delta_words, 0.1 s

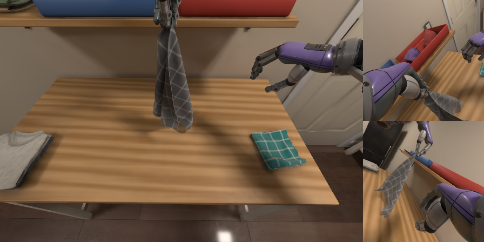R 218 246 331, -31 91 27, -69 -41 60, 35, tips 15 22 124, 21 72 125, 4 72 125, -12 72 121. L -28 112 354, 0 100 0, -42 0 -91, 0, tips 15 -45 125, 23 -54 127, 2 -47 125, -13 -47 122. Base. Head 0 52. Camera 1318, 0 78 62, 100 0 0

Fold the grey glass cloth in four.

R right 1 down 5 near 1 tipaway 1 ccw 1 open 1t500500500 L right 1 up 2 cw 1t504471486i496521491m502508495r500499500 B500500500
